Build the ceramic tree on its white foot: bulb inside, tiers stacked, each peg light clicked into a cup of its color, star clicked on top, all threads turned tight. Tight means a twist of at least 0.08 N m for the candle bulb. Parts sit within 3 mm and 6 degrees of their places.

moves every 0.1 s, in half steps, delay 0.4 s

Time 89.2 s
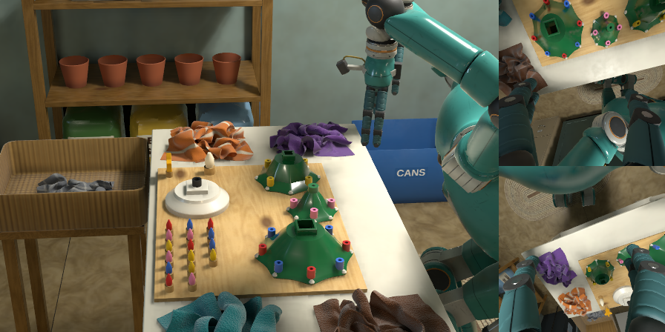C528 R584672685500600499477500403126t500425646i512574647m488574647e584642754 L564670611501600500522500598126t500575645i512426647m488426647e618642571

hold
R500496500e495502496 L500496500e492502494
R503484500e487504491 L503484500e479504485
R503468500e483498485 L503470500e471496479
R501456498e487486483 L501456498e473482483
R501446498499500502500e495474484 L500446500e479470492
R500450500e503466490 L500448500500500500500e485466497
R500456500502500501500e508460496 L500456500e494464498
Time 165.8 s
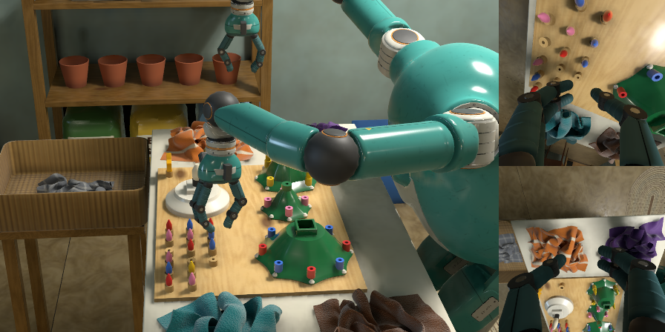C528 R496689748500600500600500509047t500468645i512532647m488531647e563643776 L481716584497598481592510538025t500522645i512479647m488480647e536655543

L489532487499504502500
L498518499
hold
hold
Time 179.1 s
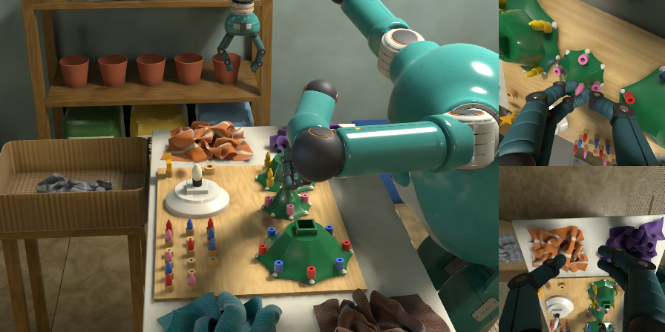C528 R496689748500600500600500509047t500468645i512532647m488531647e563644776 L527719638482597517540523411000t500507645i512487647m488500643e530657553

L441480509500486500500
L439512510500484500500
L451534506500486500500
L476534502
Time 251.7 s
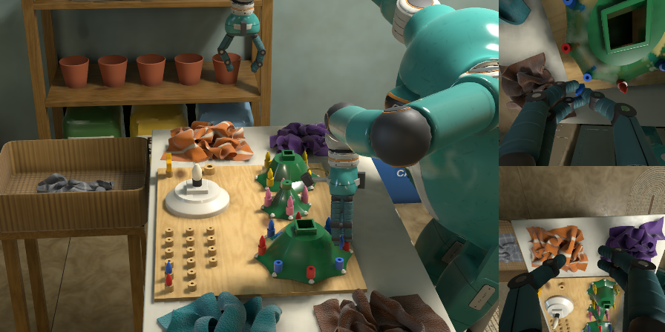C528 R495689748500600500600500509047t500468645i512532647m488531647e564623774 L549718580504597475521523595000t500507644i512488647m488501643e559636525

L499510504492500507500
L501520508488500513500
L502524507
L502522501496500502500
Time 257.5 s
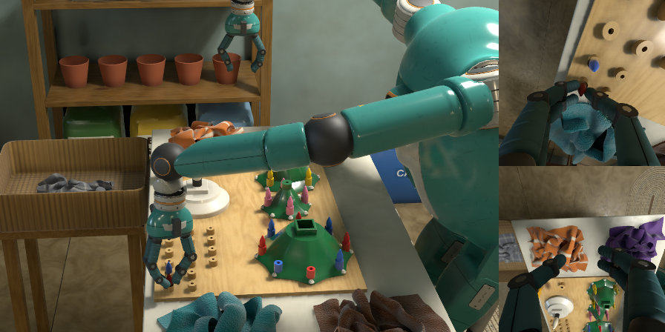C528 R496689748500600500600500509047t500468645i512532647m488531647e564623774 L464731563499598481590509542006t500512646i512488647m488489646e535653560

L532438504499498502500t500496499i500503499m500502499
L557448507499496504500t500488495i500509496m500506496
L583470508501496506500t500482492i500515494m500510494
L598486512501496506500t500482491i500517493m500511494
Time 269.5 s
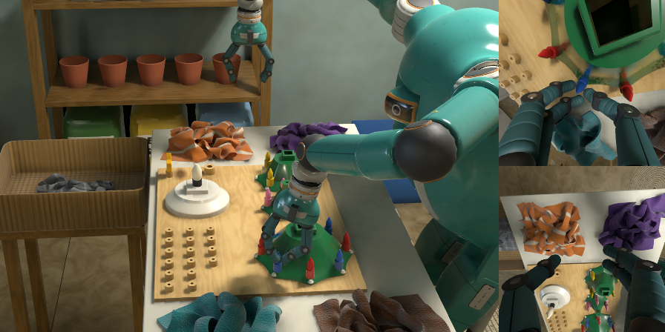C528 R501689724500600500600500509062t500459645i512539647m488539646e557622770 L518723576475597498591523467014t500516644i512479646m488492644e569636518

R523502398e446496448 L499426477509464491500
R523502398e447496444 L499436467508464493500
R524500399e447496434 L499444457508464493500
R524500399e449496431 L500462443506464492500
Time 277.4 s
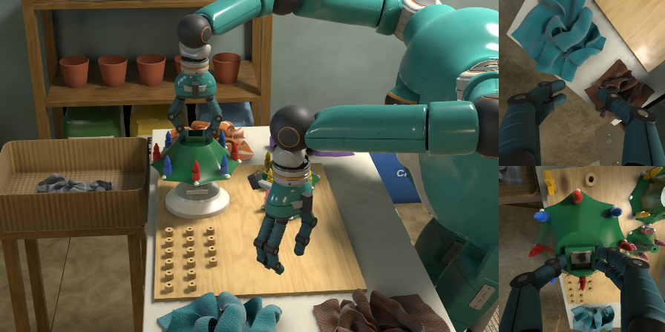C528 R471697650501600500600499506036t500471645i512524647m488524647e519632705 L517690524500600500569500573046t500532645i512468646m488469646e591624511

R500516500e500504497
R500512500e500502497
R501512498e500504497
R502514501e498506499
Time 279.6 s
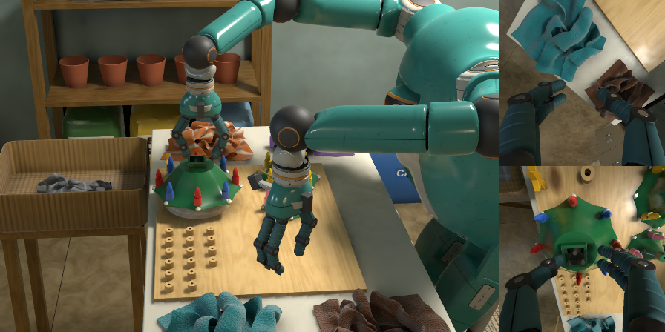C528 R476702652500600501600500506051t500464645i512533647m488532647e519634712 L517690523500600500569500573046t500532645i512468646m488469646e591624511

R597502551500502497500e529484573
R595502550e531486570
R594502551e533488564
R592510550e532492558
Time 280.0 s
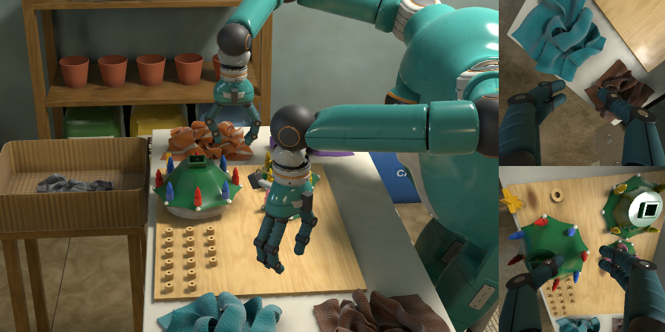C528 R496700663500600500600500506051t500465645i512533647m488533647e524628730 L517690524500600500569500573046t500532645i512468646m488469646e591624511

R579526541500502500500
R564544532
R536544519
R512534507
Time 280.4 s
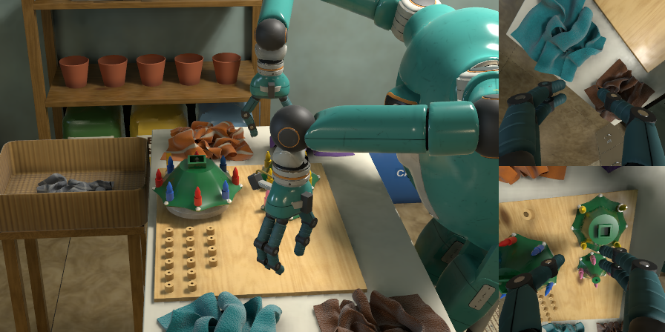C528 R518702674500600500600500505051t500465645i512533647m488533647e531625744 L517690524500600500569500573046t500532645i512468646m488469646e591624511

R503520500
hold
hold
hold
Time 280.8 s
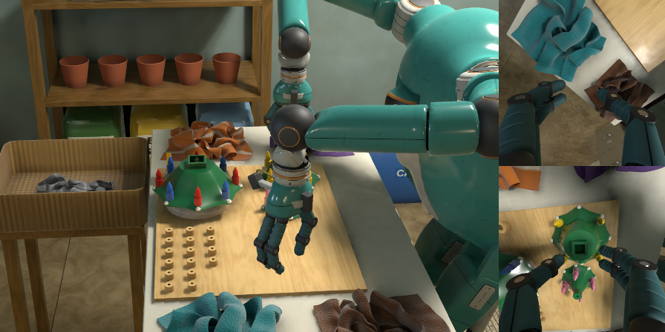C528 R525710678500600500600500504051t500465645i512533647m488533647e533629748 L517690524500600500569500573046t500532645i512468646m488469646e591624511

hold
R494510501t500505500i500495500m500495500
R492520501
R493532502t500505500i500495500m500495500
R497536500t500505500i500495500m500495500
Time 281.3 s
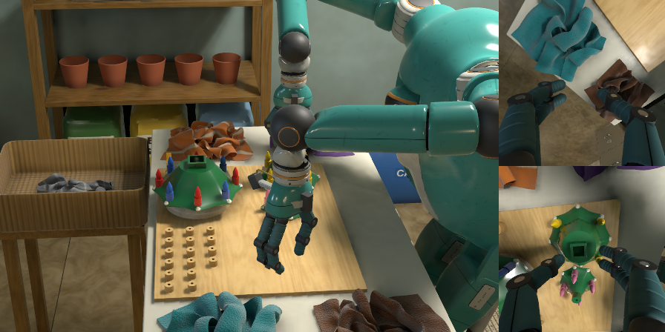C528 R525711678500600500600500504051t500465645i512533647m488533647e532629748 L517690524500600500569500573046t500532645i512468646m488469646e591624511

R500530500t500505500i500495500m500495500
R500520500t500505500i500495500m500495500
Rt500505500i500495500m500495500
Rt500505500i500495500m500495500
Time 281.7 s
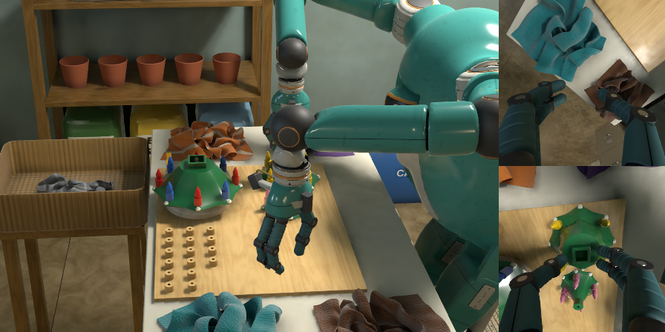C528 R524718678500600501600500504039t500471646i512528647m488527647e531633747 L517690524500600500569500573046t500532645i512468646m488469646e591624511

Rt500505500i500495500m500495500
Rt500499500i500495500m500495500
Rt500504498i500497499m500497499
Rt500513495i500492497m500492497
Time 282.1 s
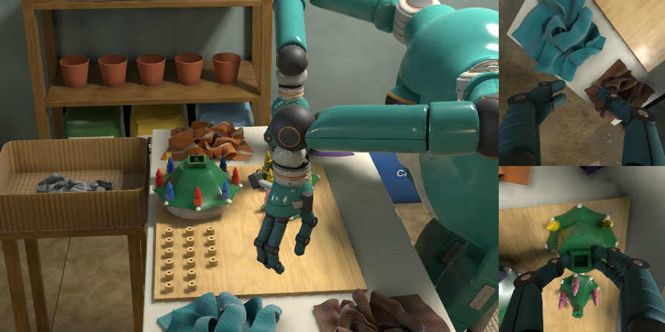C528 R524719678500600500600500504030t500476646i512523647m488523647e531634747 L517690524500600500569500573046t500532645i512468646m488469646e591624511

Rt500522491i500488495m500487495
R500504500t500522491i500487495m500486495
Rt500521492i500486496m500485495
R502502501
R502494501
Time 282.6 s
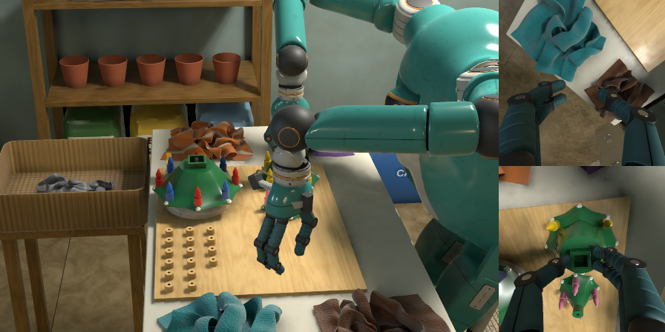C528 R523719678500600500600500504024t500478644i512520646m488520646e531634747 L517690524500600500569500573046t500532645i512468646m488469646e591624511

R502482501
R497464500
R497450500e509468504
R495426496500498500500e512458504
R489410495e515450503
R478404489e512448497
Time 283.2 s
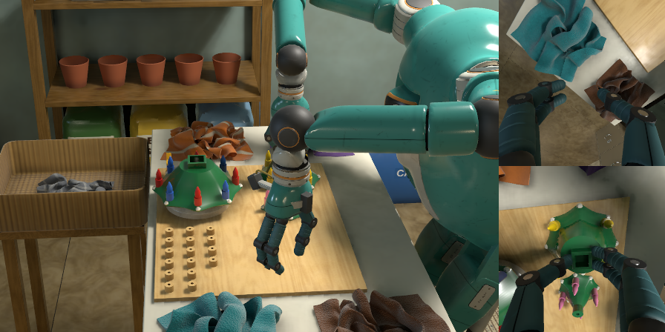C528 R524717678500600501600500504024t500479645i512521646m488520646e531632747 L517690524500600500569500573046t500532645i512468646m488469646e591624511

R466410482
R447426471
R428448460500498500500
R415474453
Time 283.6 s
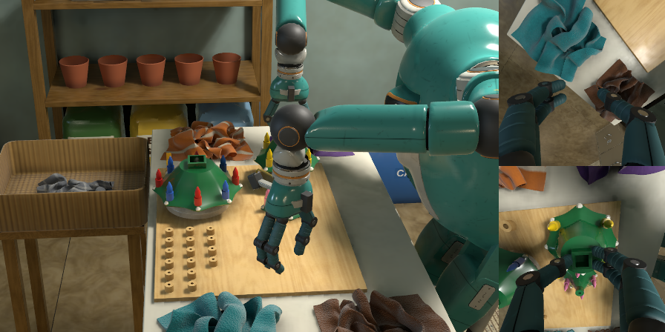C528 R522701677500600500600500505024t500479645i512521646m488520646e534622748 L517690524500600500569500573046t500532645i512468646m488469646e591624511

R411492452e466508435
R409500451e468508432
R409500451e468512425
R409500451500498503500e472514423
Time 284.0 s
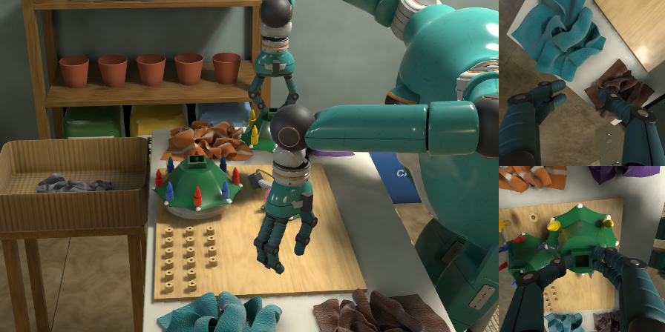C528 R509687670500600500600500505024t500479645i512521646m488520646e530620739 L517690524500600500569500573046t500532645i512468646m488469646e591624511

R409498451
R415498453
R423502459t500519492i500485494m500484494
R446502473
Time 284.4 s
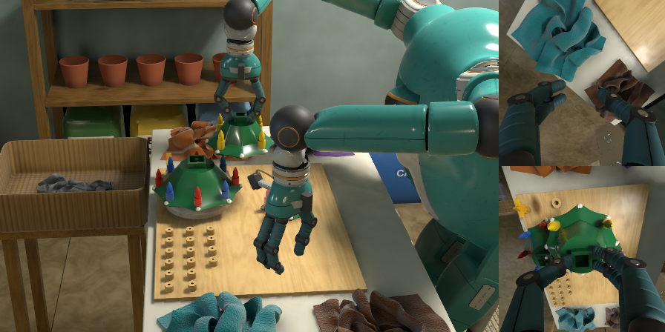C528 R490687660501600500600499506024t500479645i512521646m488520646e523622723 L517690524500600500569500573046t500532645i512468646m488469646e591624511

R469504485
hold
R498500499
hold
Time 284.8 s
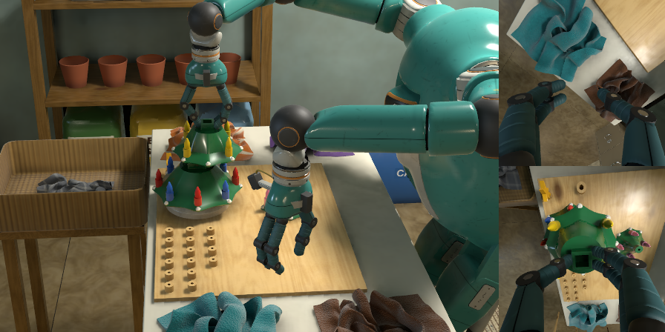C528 R473687651501600500600499507024t500479645i512521646m488520646e520627707 L517690523500600500569500573046t500532645i512468646m488469646e591624511

hold
hold
R498504499
R497510500498500499500
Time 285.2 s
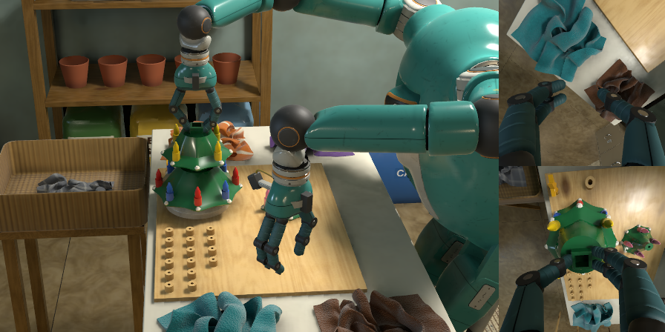C528 R471687650500600500600500507024t500479645i512520646m488520646e520628705 L517690524500600500569500573046t500532645i512468646m488469646e591624511

R498514499
R500514500
R500514500
R499514502
R500516500
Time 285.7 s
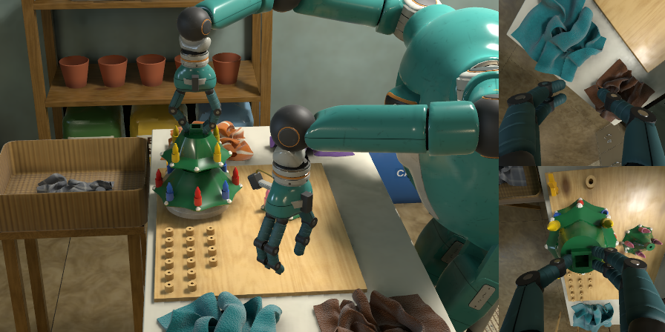C528 R470689650500600499600500507024t500479645i512520646m488520646e519629705 L517690524500600500569500573046t500532645i512468646m488469646e591624511

R500514500e500502500
R500508500e500498500
Re500498500
hold
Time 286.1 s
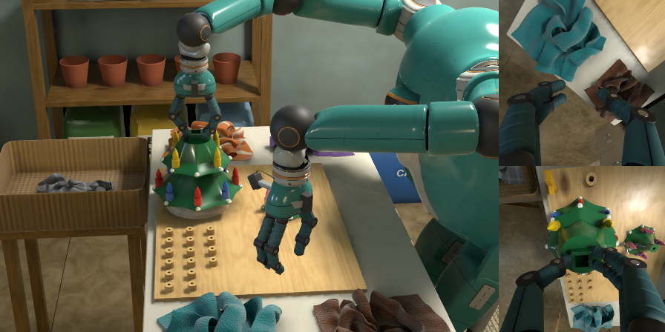C528 R470692650501600499600499506024t500479645i512520646m488520646e519631706 L517690524500600500569500573046t500532645i512468646m488469646e591624511

hold
hold
Rt500510497i500492498m500492498
R500500500t500501500i500499500m500499500
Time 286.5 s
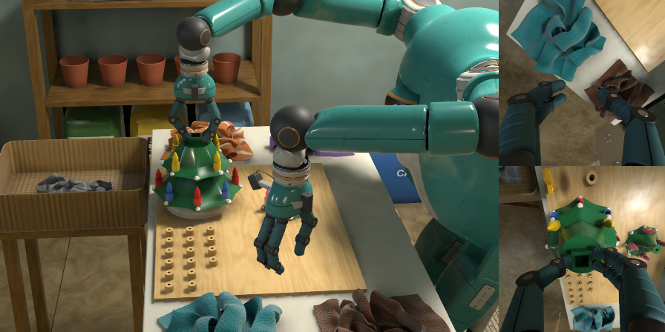C528 R470694650501600499600500506025t500478645i512521646m488521646e519631705 L517690524500600500569500573046t500532645i512468646m488469646e591624511

Rt500498500i500502500m500502500
R500498500t500498500i500503500m500503500
R500488500t500497500i500504500m500504500
R503476500t500495500i500505500m500505500
R524466498t500495500m500505500
R548464495500498500500i500503500
R575472493i500502500e510466537
R591486490500496500500e511470540
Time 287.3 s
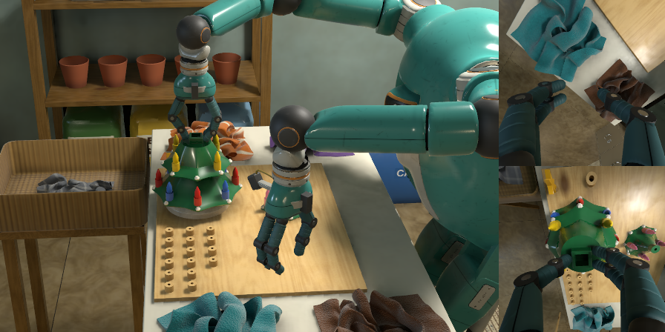C528 R470691650500600499600500506033t500475645i512525646m488525646e519629706 L517690524500600500569500573046t500532645i512468646m488469646e591624511

R599498490e510478534
R600502491501496498500e509484529
R600498489e509480519
R600506489500496497500e505490514
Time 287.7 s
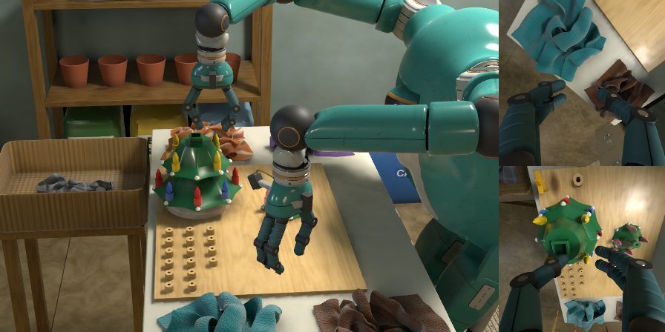C528 R485685648500600499600500508040t500471645i512528646m488528646e521623713 L517690524500600500569500573046t500532645i512468646m488469646e591624511

R594518490e502496507
R585538492500496500500e498504499
R564566494501496498500e491522491
R544582495500496497500e488538486
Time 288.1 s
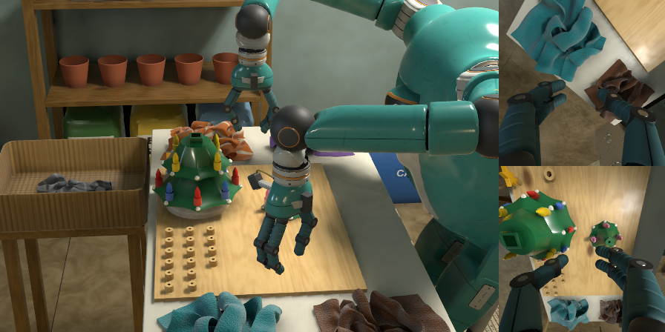C528 R506686646500600500599500511040t500471645i512528646m488528646e523620718 L517690524500600500569500573046t500532645i512468646m488469646e591624511

R525584496
R513580499500498500500
R506560499500498500500
R503536500
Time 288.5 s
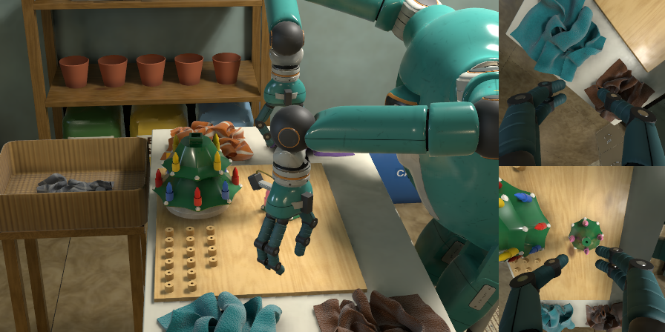C528 R520698644500600500599500513040t500471645i512528646m488528646e521623716 L517690523500600500569500573046t500532645i512468646m488469646e591624511

R500516500
hold
hold
hold
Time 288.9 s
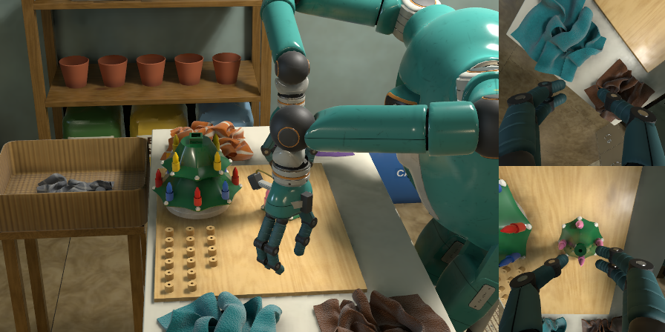C528 R522711644500600500599500514040t500471645i512528646m488528646e520631714 L517690524500600500569500573046t500532645i512468646m488469646e591624511

hold
R496508499t500504500i500496500m500496500
R492518497
R492530497t500504500m500496500
R496534499500502500500t500504500i500496500m500496500
R500528500t500504500i500496500m500496500
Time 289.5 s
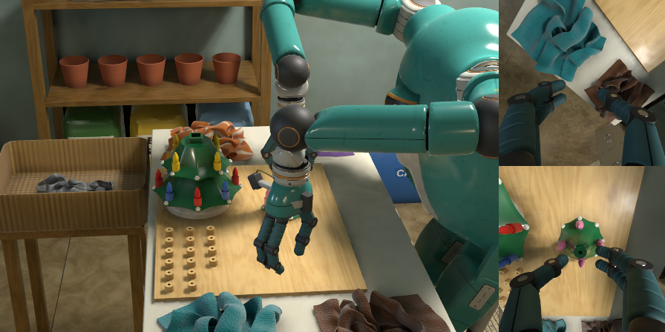C528 R522713644500600500599500514039t500471645i512528646m488528646e520632714 L517690524500600500569500573046t500532645i512468646m488469646e591624511

R501516498t500504500m500496500
R500508500t500504500i500496500m500496500
R500504500t500504500i500496500m500496500
Rt500504500m500496500
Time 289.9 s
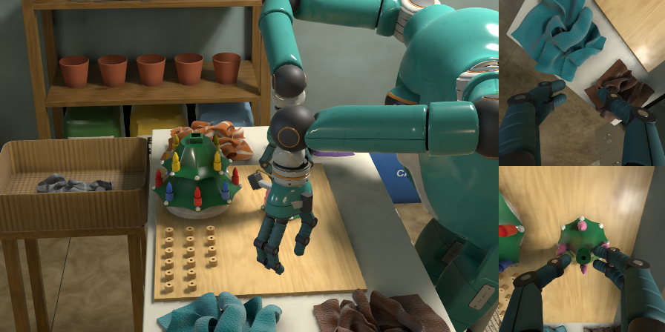C528 R521719643500600500599500514028t500477645i512522646m488522646e519636713 L517690524500600500569500573046t500532645i512468646m488469646e591624511

Rt500504500i500496500m500496500
Rt500504500i500496500m500496500
Rt500499500m500496500
Ri500496500m500501500
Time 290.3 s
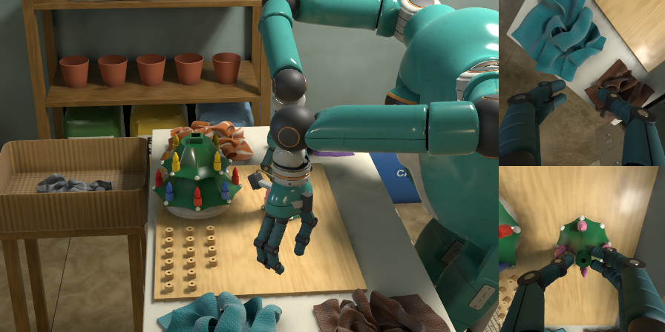C528 R521720643500600500599500513019t500482645i512518646m488518646e519637713 L517690524500600500569500573046t500532645i512468646m488469646e591624511

Rt500504498i500498499m500497499
Rt500514495i500493497m500492497
R500498500t500520492i500489495m500486495
R500492500t500515494i500491496m500490496
R500482500m500489496e502482501
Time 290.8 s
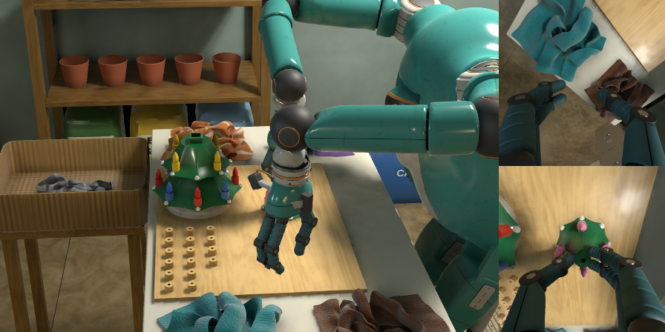C528 R521720643500600500599500513017t500482645i512515646m488516646e519637713 L517690524500600500569500573046t500532645i512468646m488469646e591624511

R500464500i500490497m500488496
R497444500t500514494i500490496
R496420499t500515494i500489496m500487495
R494404501500502500500t500517492i500487495m500485494
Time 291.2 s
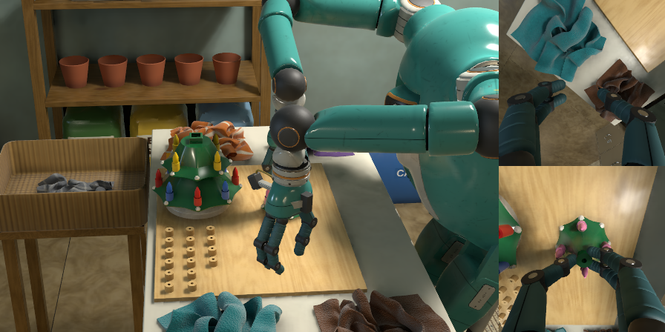C528 R521718643500600500599500513013t500485645i512515646m488515646e519635713 L517690524500600500569500573046t500532645i512468646m488469646e591624511

R492396501t500519491i500485494m500484493e516438509
R483394503500504500500
R473396503
R462404505503504500500
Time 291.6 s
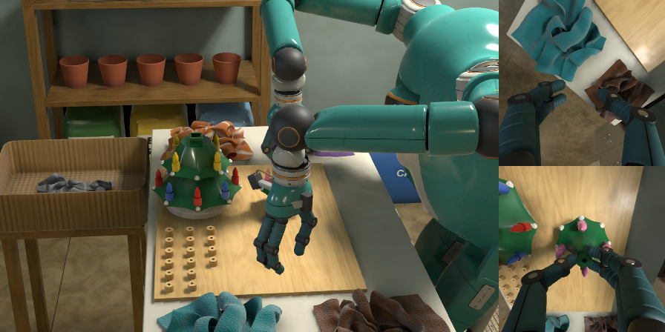C528 R520700643500600500599500513013t500485644i512515646m488515646e521627716 L517690524500600500569500573046t500532645i512468646m488469646e591624511

R442422505
R421442507500502500500e505484494
R404470509500504500500e499496487
R397490512
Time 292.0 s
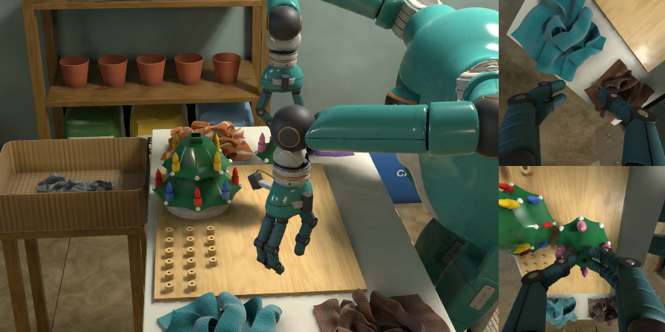C528 R513678644500600500599500510012t500485644i512515646m488515646e524616717 L517690524500600500569500573046t500532645i512468646m488469646e591624511

R393502511502502501500
R393500511500502503500
R400500511
R410500511499502502500e493514455
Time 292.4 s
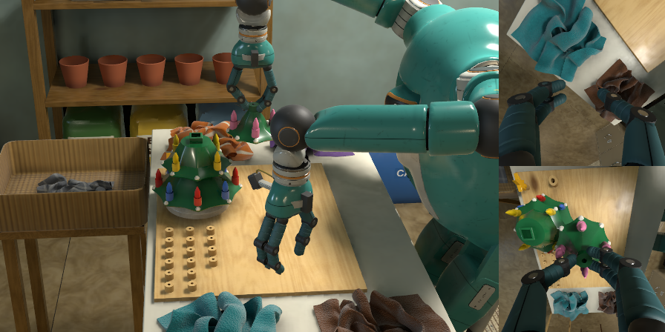C528 R496673646501600500600499509012t500485644i512515646m488515646e524615715 L517690524500600500569500573046t500532645i512468646m488469646e591624511

R436502506
R463502503500502503500
R486504502
hold
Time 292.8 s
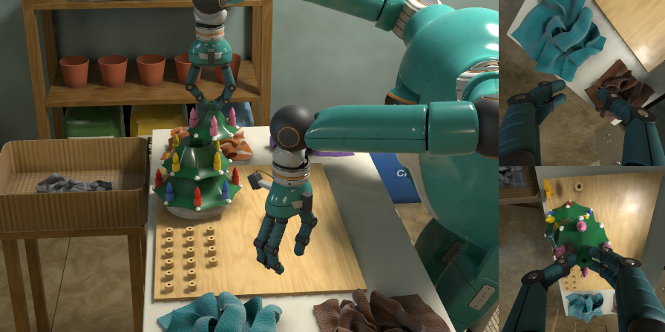C528 R473673649501600500600499507012t500485644i512515646m488515646e521620706 L517690524500600500569500573046t500532645i512468646m488469646e591624511

R500500500 L500500500
hold
hold
R498504499498502499500
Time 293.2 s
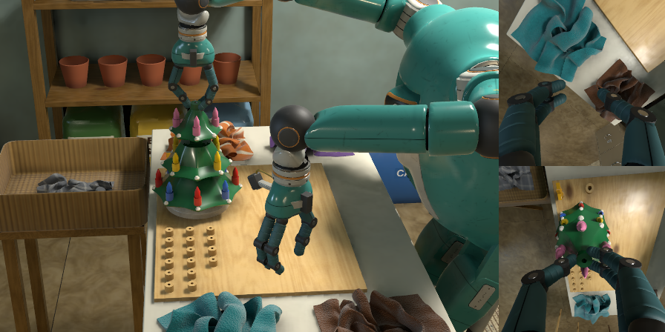C528 R470674650500600500600500506012t500485644i512515646m488515646e521621703 L517690524500600500569500573046t500532645i512468646m488469646e591624511

R497512498498504496500
R497516498
R498516499
R500514500
R500516500500502500500
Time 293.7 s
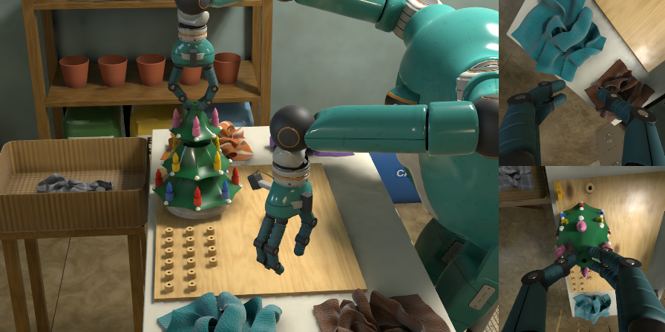C528 R469674650501600499600499505012t500485644i512515646m488515646e521622702 L517690523500600500569500573046t500532645i512468646m488469646e591624511

R499516502
R502516501
R502510501
hold
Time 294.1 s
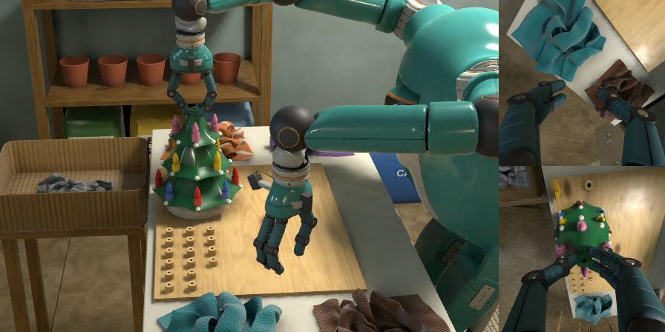C528 R469678649502600499600498505012t500485644i512515646m488515646e520624702 L517690524500600500569500573046t500532645i512468646m488469646e591624511

hold
hold
hold
R500504500t500509496i500493497m500492497
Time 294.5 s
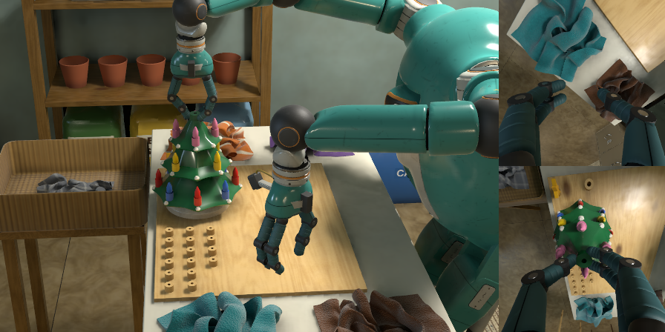C528 R469680649502600499600498504012t500485644i512514646m488515646e520625703 L517690524500600500569500573046t500532645i512468646m488469646e591624511

R500500500t500499500i500499500m500499500
Rt500498500i500501500m500501500
R500498500t500498500i500503500m500503500
R500488500t500497500i500504500m500504500
R498474503t500493500i500507500m500507500
R489458519i500507500
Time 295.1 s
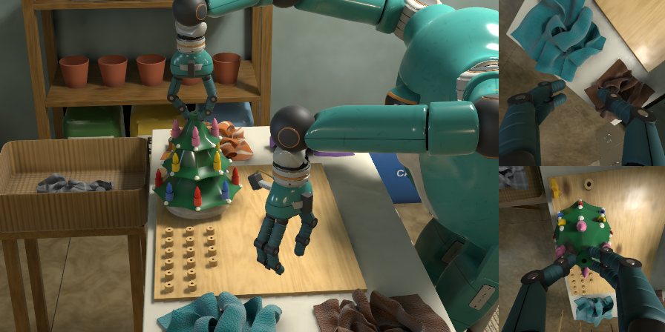C528 R469680649502600499600498504015t500484645i512515646m488516646e520625703 L517690524500600500569500573046t500532645i512468646m488469646e591624511

R477452542
R464464566500498500500e506482519
R454484583t500499501i500501501
R450504589502498501500
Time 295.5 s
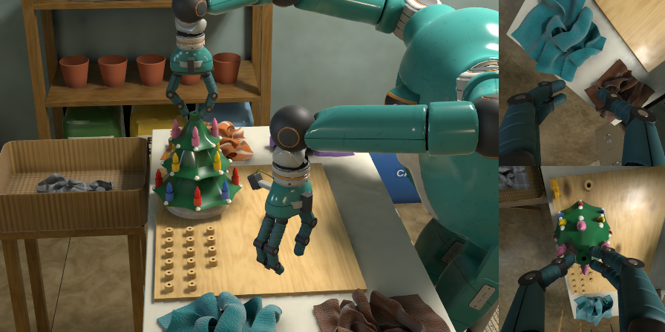C528 R469676650502600499600498504024t500479645i512520646m488521646e521623703 L517690523500600500569500573046t500532645i512468646m488469646e591624511

R452522586
R461550571500498503500
R472576552
R482594534502498501500
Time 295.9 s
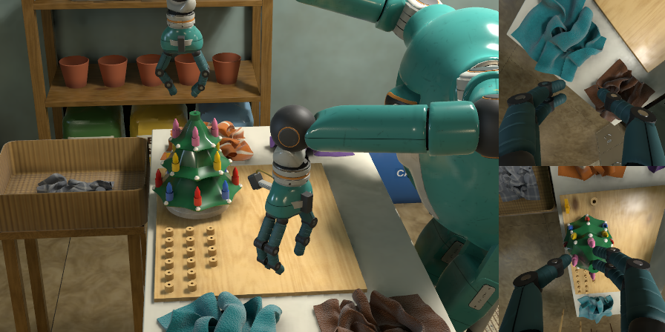C528 R461670665502600499600498505031t500475645i512524646m488524646e521622707 L517690524500600500569500573046t500532645i512468646m488469646e591624511

R486600522e495544514
R491604513e497544508
R494604508500498500500
R498598503499498502500
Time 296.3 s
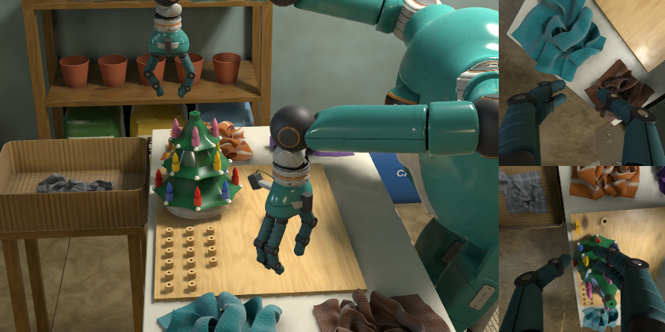C528 R454682679501600499600499506031t500475646i512524647m488524646e520630712 L517690524500600500569500573046t500532645i512468646m488469646e591624511

R500590503
R500562500
R500538500
R500516500
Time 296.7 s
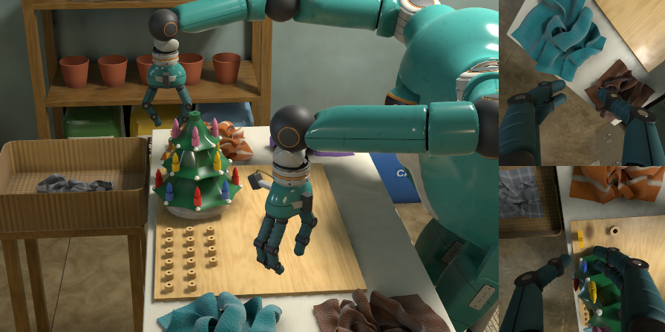C528 R452705682501600500600499507031t500475646i512524647m488524646e519641713 L517690523500600500569500573046t500532645i512468646m488469646e591624511

R500506500
hold
hold
hold
